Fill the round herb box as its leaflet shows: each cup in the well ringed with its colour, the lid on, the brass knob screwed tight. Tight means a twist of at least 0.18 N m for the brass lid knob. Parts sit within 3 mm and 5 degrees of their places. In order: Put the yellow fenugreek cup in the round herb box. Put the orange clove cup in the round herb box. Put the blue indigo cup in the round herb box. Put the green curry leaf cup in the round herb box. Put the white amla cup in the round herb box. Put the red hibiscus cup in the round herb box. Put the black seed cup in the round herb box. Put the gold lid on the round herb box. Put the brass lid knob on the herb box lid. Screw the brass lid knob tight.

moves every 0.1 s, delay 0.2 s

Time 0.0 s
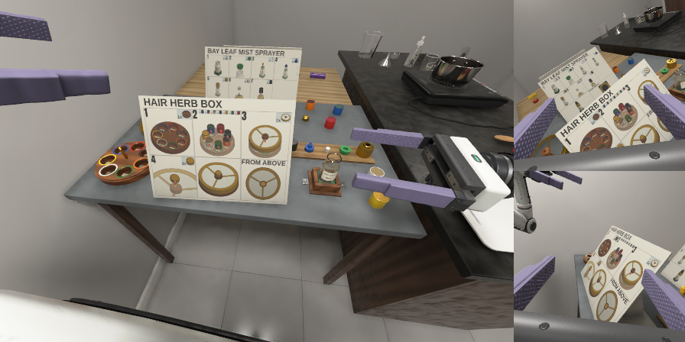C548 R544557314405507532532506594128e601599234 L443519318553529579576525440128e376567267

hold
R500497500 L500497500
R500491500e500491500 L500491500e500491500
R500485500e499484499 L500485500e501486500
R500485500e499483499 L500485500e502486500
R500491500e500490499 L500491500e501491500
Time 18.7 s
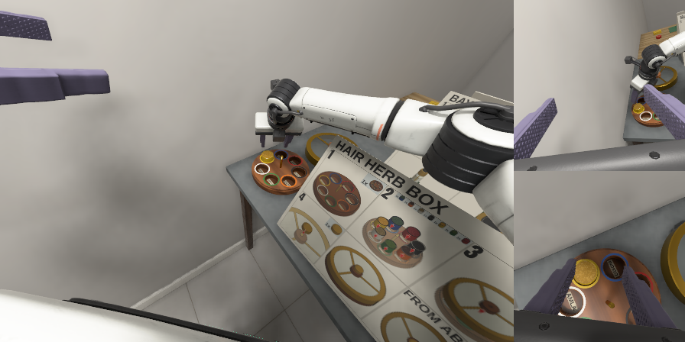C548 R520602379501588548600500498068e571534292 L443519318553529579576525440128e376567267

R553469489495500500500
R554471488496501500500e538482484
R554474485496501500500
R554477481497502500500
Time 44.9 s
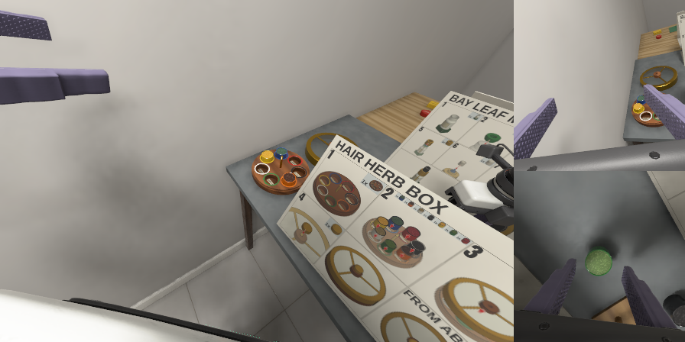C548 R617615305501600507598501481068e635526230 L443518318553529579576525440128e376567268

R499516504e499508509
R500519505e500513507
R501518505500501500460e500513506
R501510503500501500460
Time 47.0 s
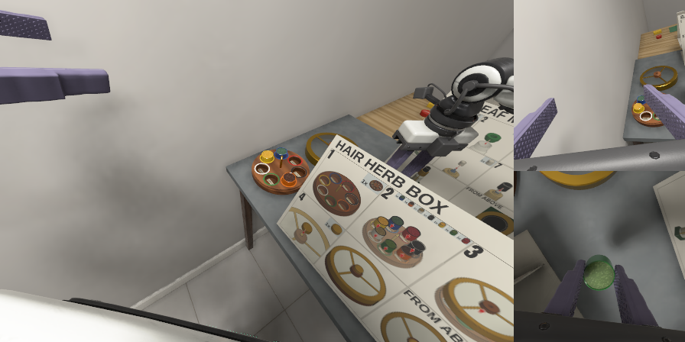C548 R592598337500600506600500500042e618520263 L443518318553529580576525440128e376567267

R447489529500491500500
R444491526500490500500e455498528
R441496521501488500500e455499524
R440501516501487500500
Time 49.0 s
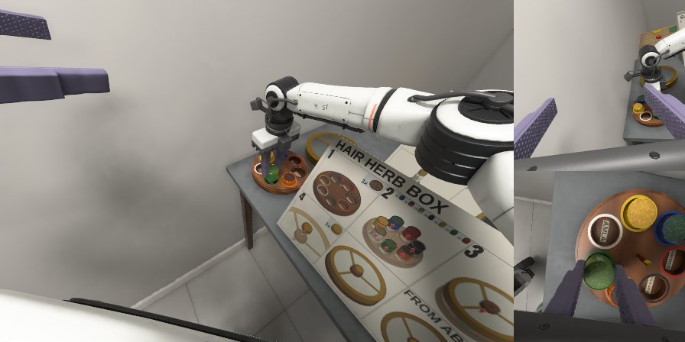C548 R512616354496600506583500555042e561534293 L443518318553529579576525440128e376567268

R500510500500499500512
hold
hold
R500498500
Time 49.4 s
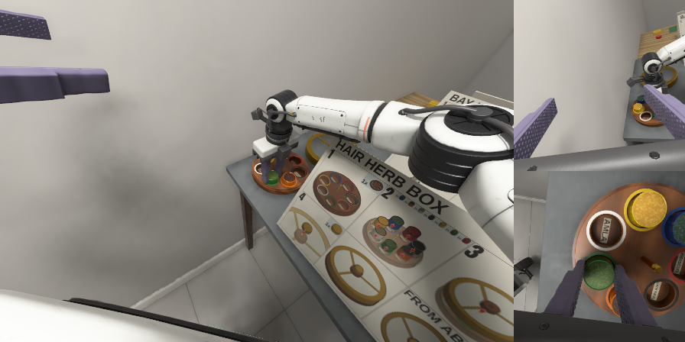C548 R512621354496600506583500556042e561537293 L443518318553529579576525440128e376567267

R500488500
R501475499500501500514
R502458499501502501500
R504445497502502502500
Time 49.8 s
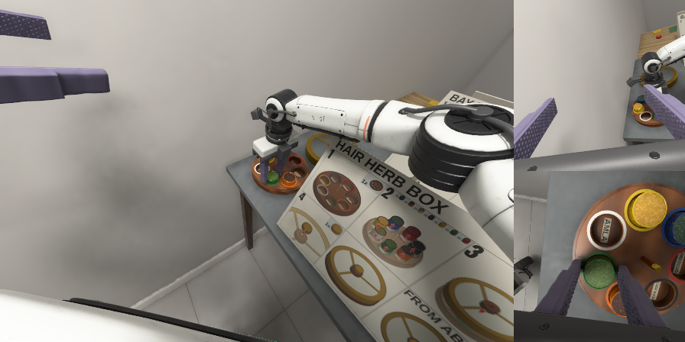C548 R512619354496600506583500556054e561536293 L443518318553529579576525440128e376567267

R507438496503504502500e521460492
R510438494504506503500
R512438492506507504500
R515439491507508504500
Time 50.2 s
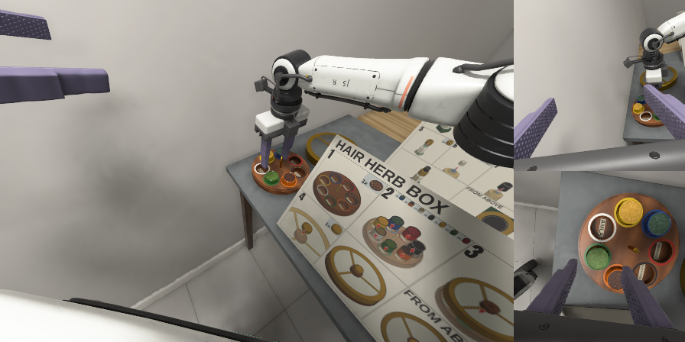C548 R515594353494599511586500551068e571518290 L443518318553529579576525440128e376567268

R518440489509509505500
R519441488510511505500
R521443487512512505500
R522448487512512504500
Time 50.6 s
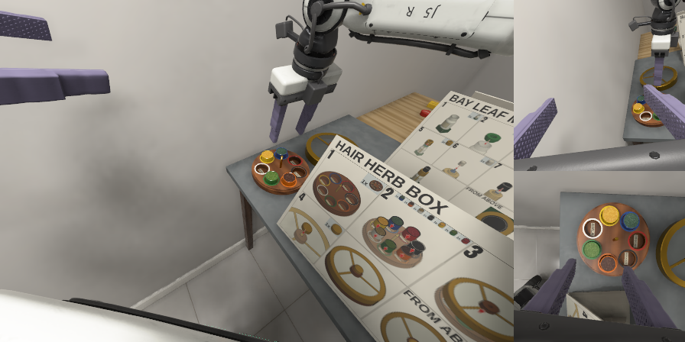C548 R521571349490597522591500542068e583506283 L443519318553529579576525440128e376567267

R518460489510510503500e521479473
R512474492507507502500
R506488496503504501500
hold
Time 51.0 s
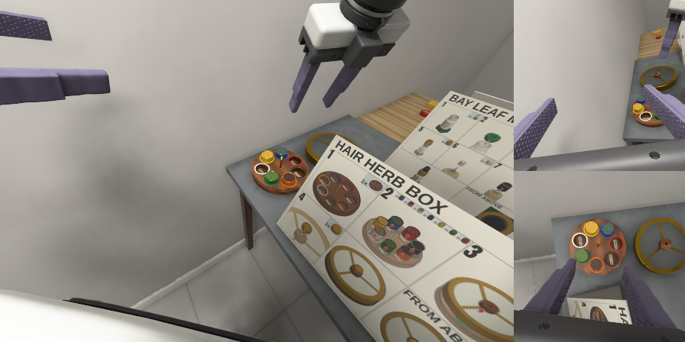C548 R529548344489590541597500525068e596495270 L443518318553529579576525440128e376567268

R500500501
hold
B499500499
B496500492
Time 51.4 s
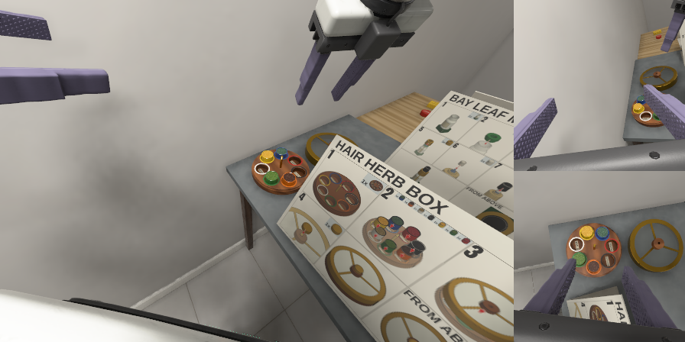C548 R531545343490589544598500522068e598494268 L443518318553529579576525440128e376567267

B489500479
L501500499 B481501463
R501499498 B475501450
R501499498 L501499499 B470502440
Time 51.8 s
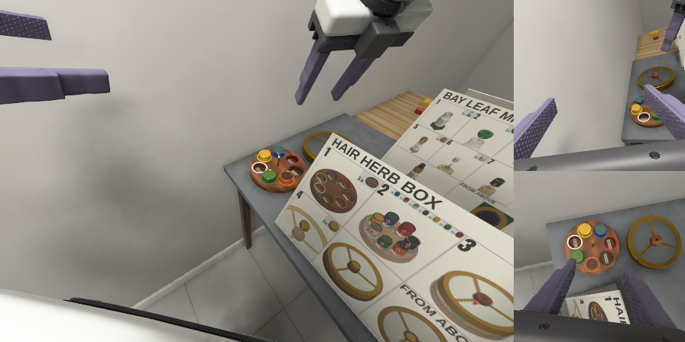C548 R531545343490589544598500522068e597494267 L443519318553529579576525440128e376567267

B466502433
B464502430
R500499499 B464502430
B466502434
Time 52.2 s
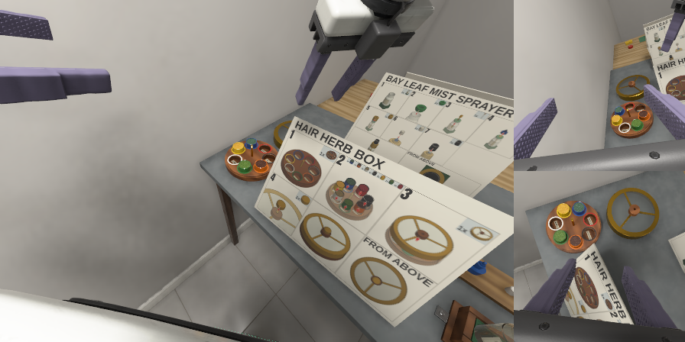C548 R531545343490589544598500522068e598494267 L443519318553529579576525440128e376567267

B470502440
B475501451
B482501464
B489501478
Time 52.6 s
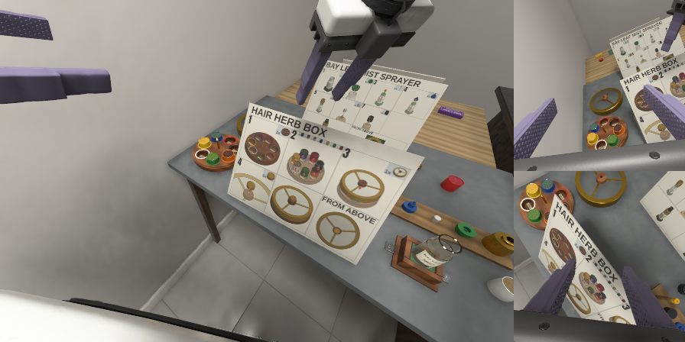C548 R531545343490589544598500522068e598494265 L443518318553529580576525440128e376567268

R499501501 L499501501
R498501502 L498501501
hold
L500500500
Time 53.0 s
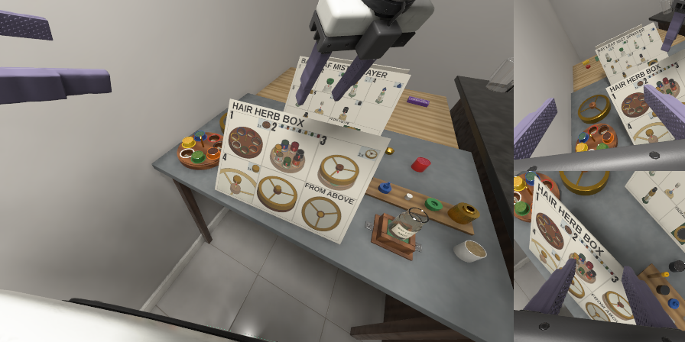C548 R531545343490589544598500522068e598494268 L443518318553529580576525440128e376567268

hold
R500500499
hold
hold
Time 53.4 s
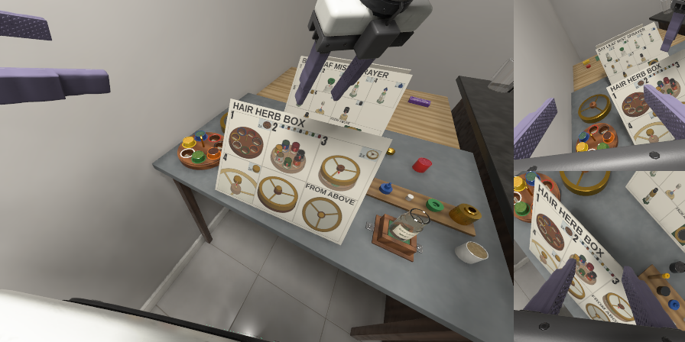C548 R531545343490589544598500522068e597494268 L443519318553529579576525440128e376567268

R509504495500502500500
R521508490500505500500
R535514484500509500500
R545518479500512500500
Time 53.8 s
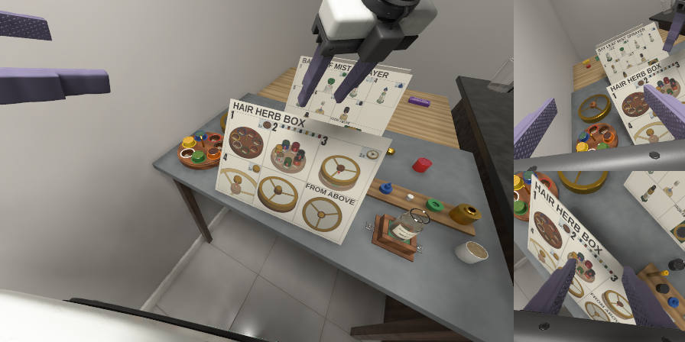C548 R535547340491589544598500519068e601494266 L443519318553529579576525440128e376567267

R550521476500514500500
R552521475499514500500e532511469
R552521475499514500500e530513468
R552521476499514499500e528516468
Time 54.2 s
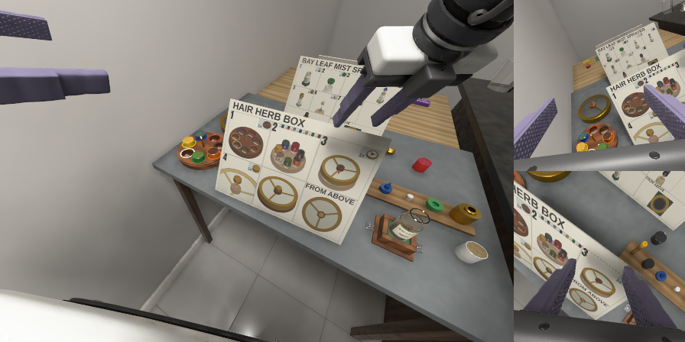C548 R556555331500589546600501499068e615499253 L443518318553529579576525440128e376567268

R553522475499514499500e526520467
R553521475499514500500e525523464
R552521475499514500500
R552522475500514499500
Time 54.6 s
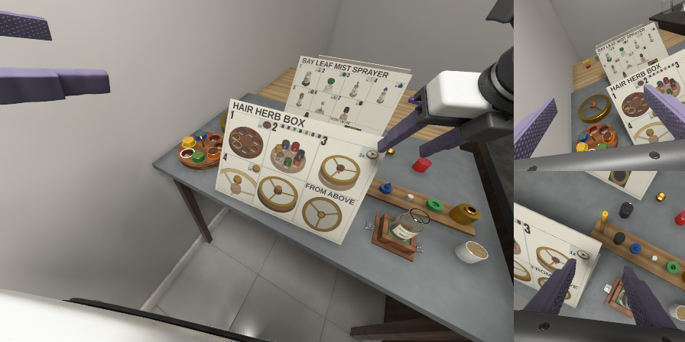C548 R576564321508589545598501481068e625505242 L443519318553529579576525440128e376567267

R552522475500514499500
R552521475499514499500
R552522476499514499500
R552523476499514500500
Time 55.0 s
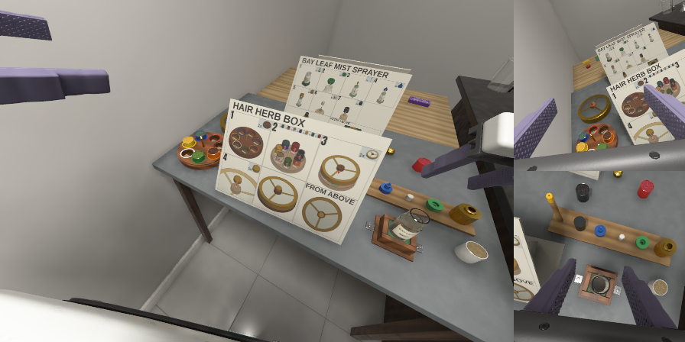C548 R602574309518589542591501458068e635522222 L443518318553529579576525440128e376567268

R551526476500513500500
R548530477500513499500
R543537480499512499500
R537544483499510499500
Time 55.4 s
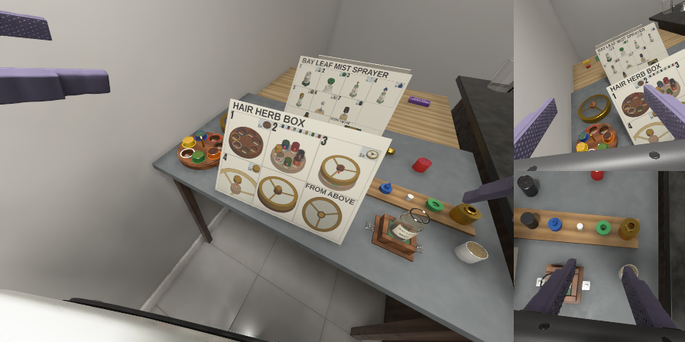C548 R624586299526589537581501441068e636536205 L443518318553529579576525440128e376567268

R529549487500507499500
R519549490501505499500
R510540495500503500500
R503527498500501500500
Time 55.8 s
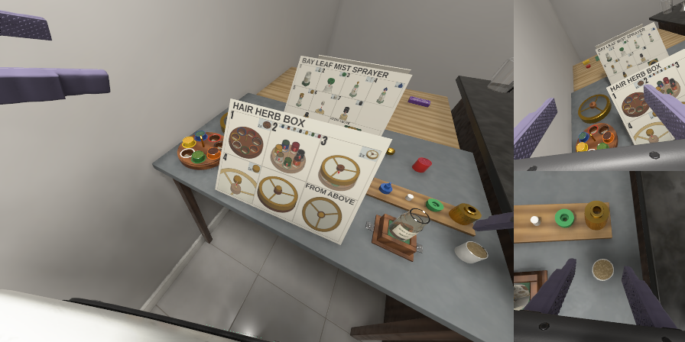C548 R637604293530589533574500433068e634541198 L443518318553529579576525440128e376567268

R501514500
hold
hold
hold
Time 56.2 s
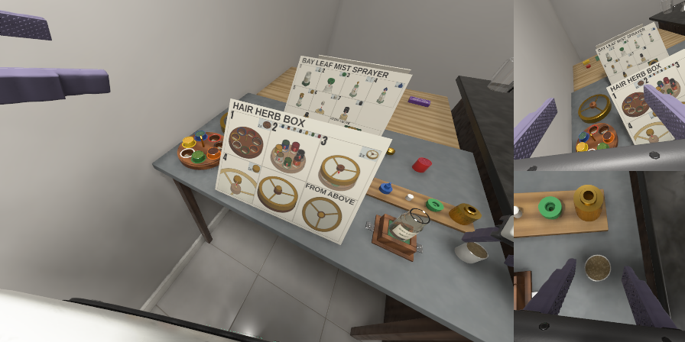C548 R639614292531589533573500431068e634541198 L443518318553529579576525440128e376567268

hold
hold
R499499501
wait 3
R502509502
R503519503500501500500
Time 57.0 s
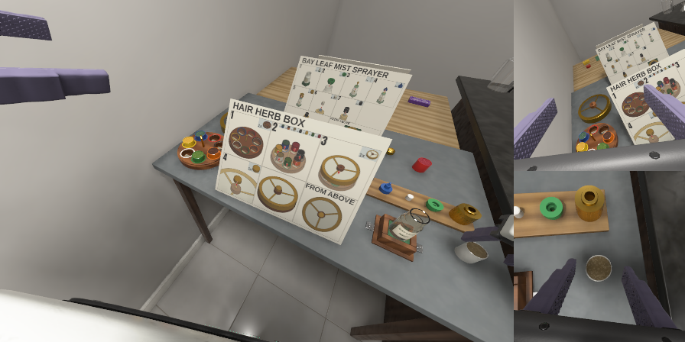C548 R638614292531589533573500431068e634541198 L443518318553529579576525440128e376567267

R504521504
R504518504500500500460
R502511502500500500460
R501503500500500500460
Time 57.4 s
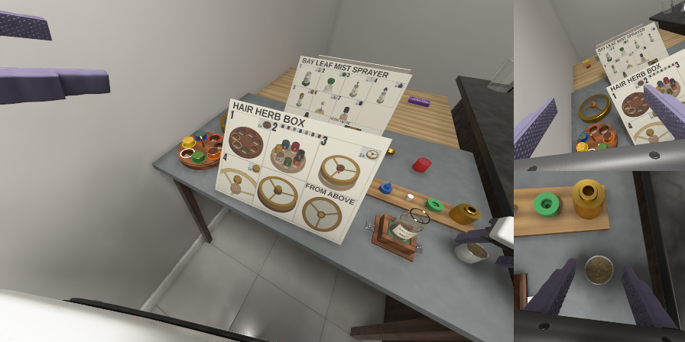C548 R639621294531589533572500431068e635539202 L443518318553529579576525440128e376567267

hold
hold
R500500501500500500460
R500500501500500500490
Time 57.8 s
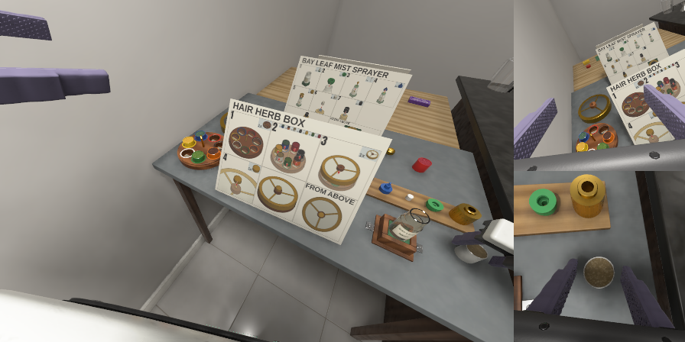C548 R640623294531589532572500431054e635539202 L443518318553529579576525440128e376567268

R500500500500500500490
R500498500500500500490
R499488500
R498475501
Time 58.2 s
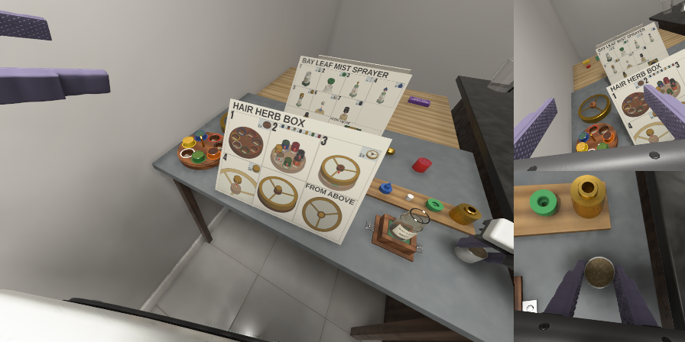C548 R640622294531589532572500431042e635539203 L443518318553529579576525440128e376567268

R495459503500499500500
R491447507500498500500
R484442511500496500500
R478443515500494499500
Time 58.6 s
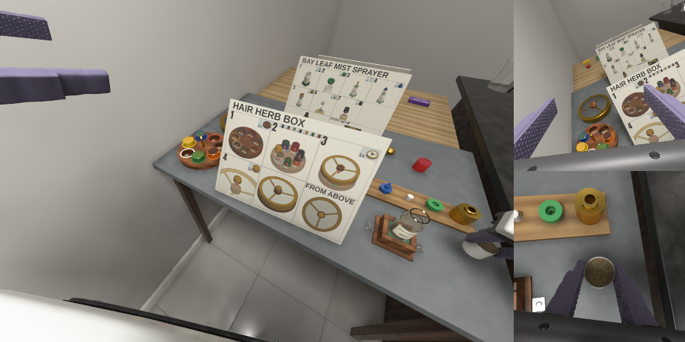C548 R639612295531589533573500431042e635540200 L443518318553529579576525440128e376567268

R472446519500493499500
R467450523499492500500
R463455526499491500500
R460459528500490500500
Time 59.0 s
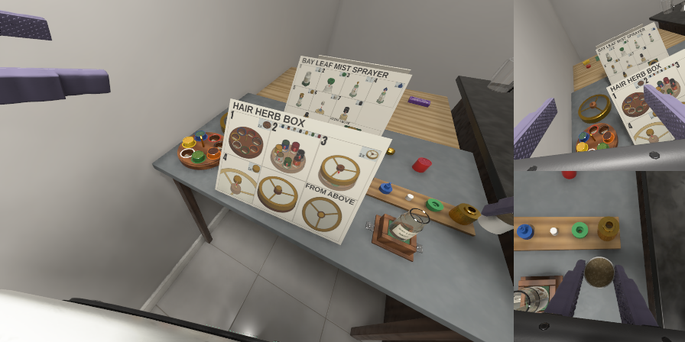C548 R630587301529589536578500437042e636536207 L443518318553529580576525440128e376567268

R457463529500490500500
R455466531500489501500
R453471532501489501500e487472539
R452473532501488500500e483472539
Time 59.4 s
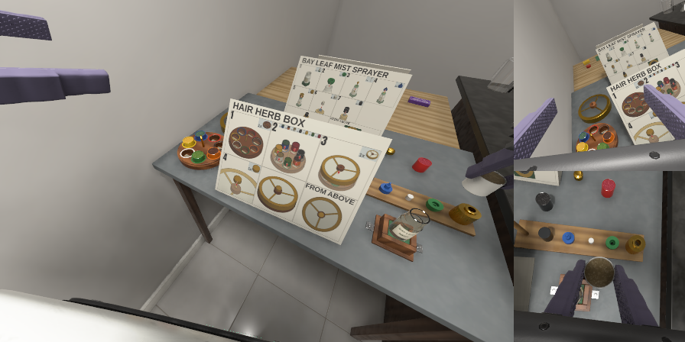C548 R612569313524589539586499449042e635524224 L443518318553529580576525440128e376567268

R452473532501488500500e480474539
R452474533501488500500e477477538
R453475532501488500500e475479535
R456477530500489501500
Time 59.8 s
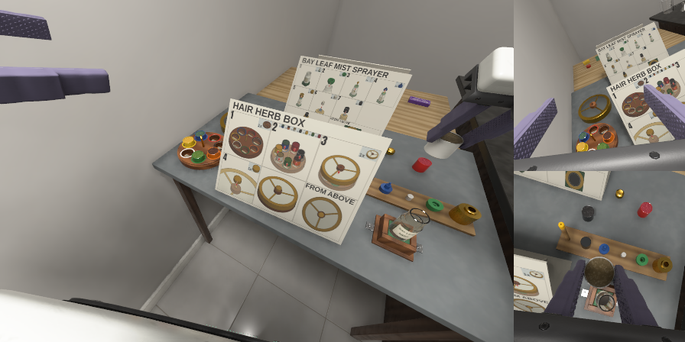C548 R591556327516589542594499465042e628512242 L443518318553529580576525440128e376567268

R466481523501492501500
R477488515501494500500
R489494507
hold
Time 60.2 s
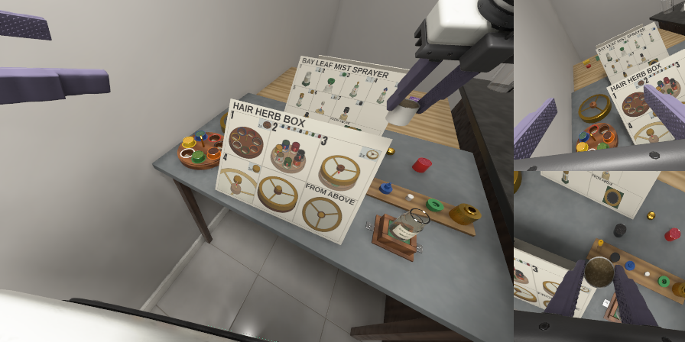C548 R572546340509589544598500481042e616504257 L443519318553529580576525440128e376567267

hold
hold
hold
hold
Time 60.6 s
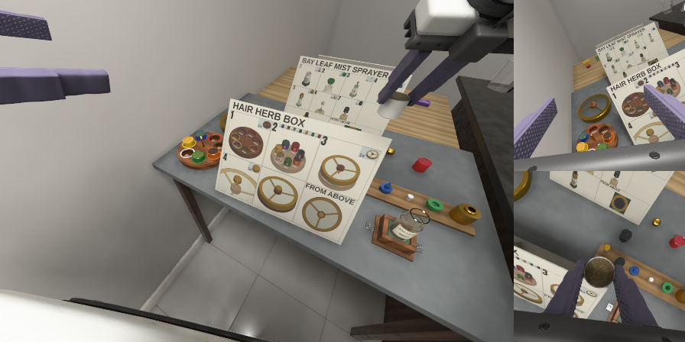C548 R570545341508589545598500482042e615503258 L443518318553529579576525440128e376567268

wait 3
B502500504
B508500514
R500501501 B517500529
L499501502 B526501543
R499502503 L499501502 B533502555
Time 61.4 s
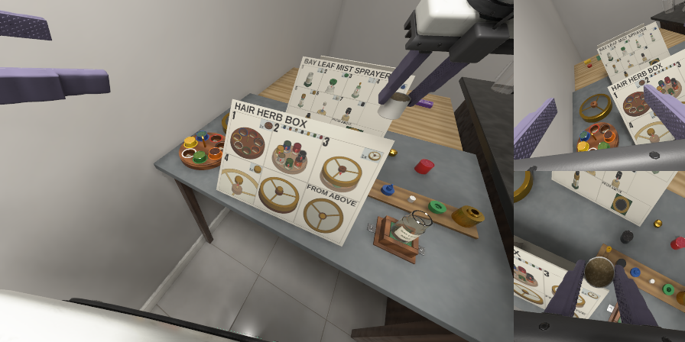C548 R570545341508589545598500482042e615504259 L443518318553529580576525440128e376567268

R498500502 B538502564
B540502569
L499500500 B541503571
B540503569
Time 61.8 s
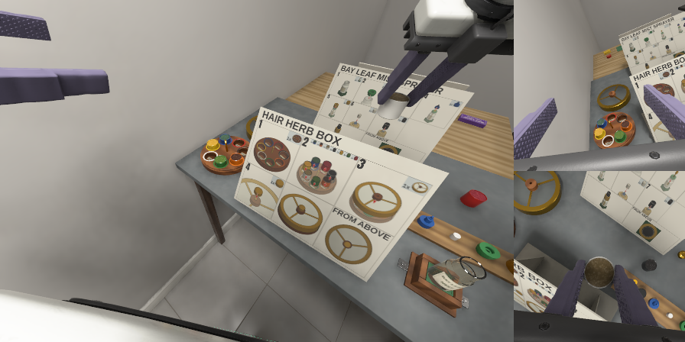C548 R570545341508589545598500482042e615504258 L443518318553529580576525440128e376567268

B537502564
B532502555
B526501544
B518501531
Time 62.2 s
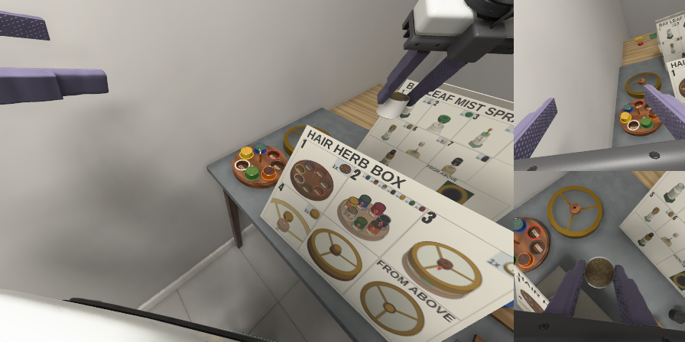C548 R570545341508589544598500482042e615503258 L443519318553529579576525440128e376567267

R501499498 L501500499 B509500516
R502499497 L502499499
hold
hold
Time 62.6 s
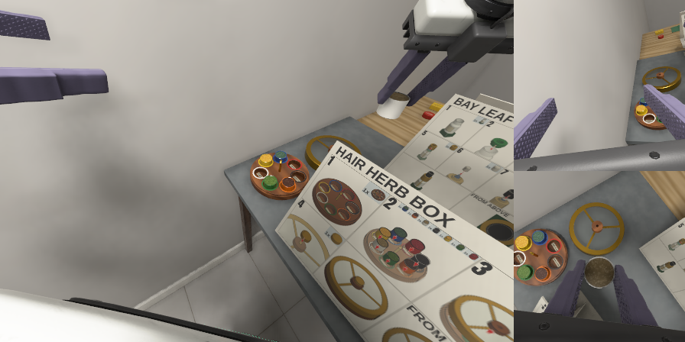C548 R570546341508589544598499482042e615503258 L443519318553529579576525440128e376567267

L499501501
hold
hold
R499501500
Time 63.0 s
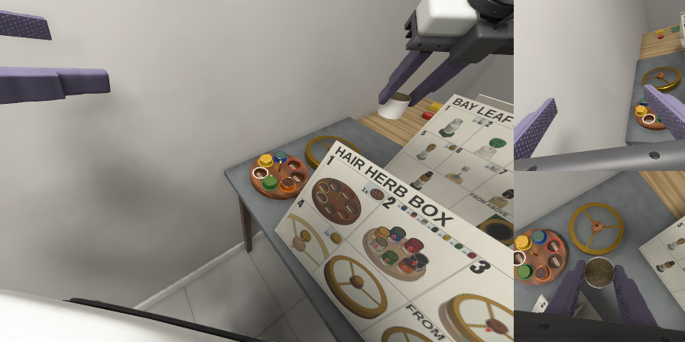C548 R570545341508589545598500482042e615504258 L443519318553529579576525440128e376567267

R491505503500498500500
R481512506500497500500
R469520510500495500500
R459526513500492500500
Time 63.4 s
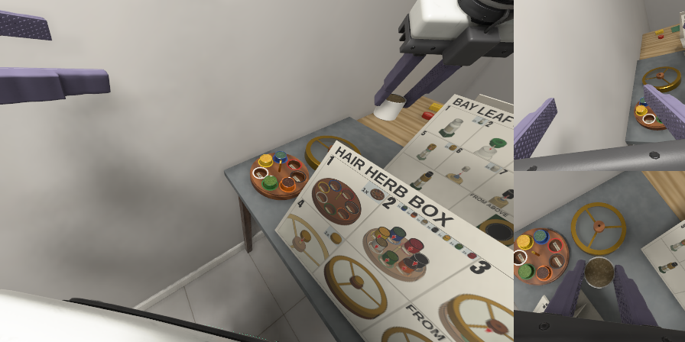C548 R566548342507589545599500485042e614504260 L443518318553529579576525440128e376567268

R453530515501491500500
R451531515501491500500
R451532515500491500500
R451531516500491501500e471509525
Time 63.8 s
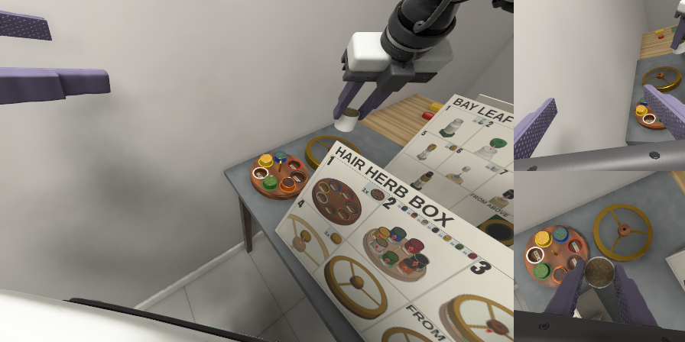C548 R547561348502589545600499497042e604507271 L443519318553529580576525440128e376567267

R451532516501491501500
R452532515501492501500
R454535515501492501500
R457538514501492500500
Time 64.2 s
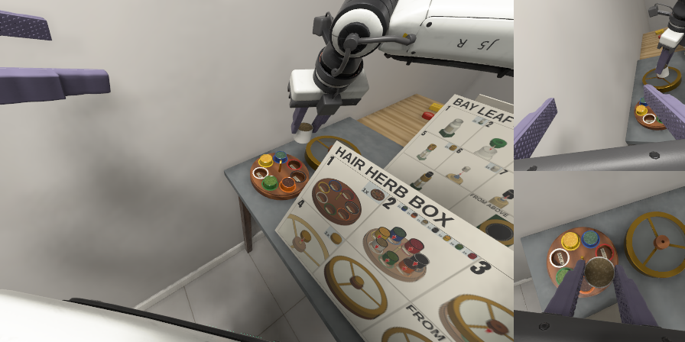C548 R528573354497589545600499508042e594511280 L443519318553529580576525440128e376567267

R462544512501493500500
R467548511501494500500
R475550509500495501500
R483549506500497501500
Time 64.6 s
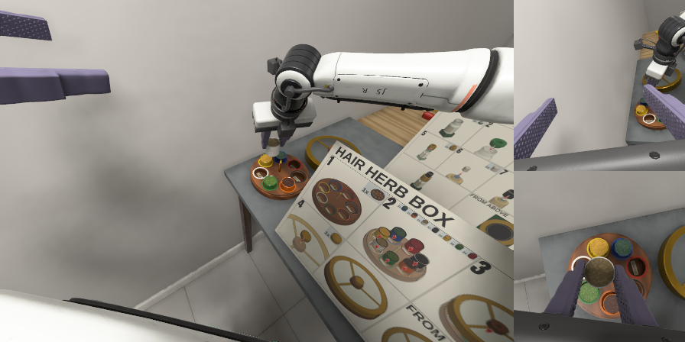C548 R508594360492589544598499520042e577523290 L443519318553529580576525440128e376567267

R492540503501498500500
R498527502
R501513501
R501504500
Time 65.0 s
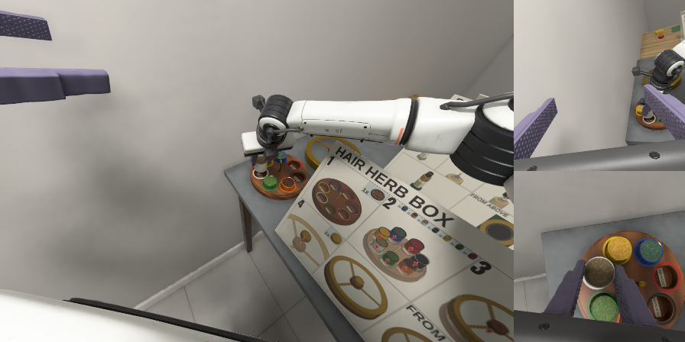C548 R503611362490589544597499524042e572534292 L443519318553529579576525440128e376567267

hold
hold
R500507500
R500515501e496506501
R500519501e497507501
